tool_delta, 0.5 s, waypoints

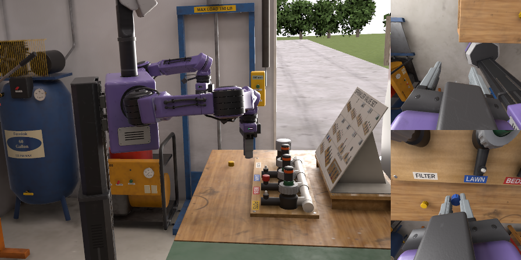R 180 472 1564, 0 100 0, 8 0 -100, 22. L 27 368 1958, 0 100 -1, -32 0 -95, 69. Base. Camera 553, -1 23 97, 100 4 0

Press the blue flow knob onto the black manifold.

R549570504499500506478 L500500500 B500500500
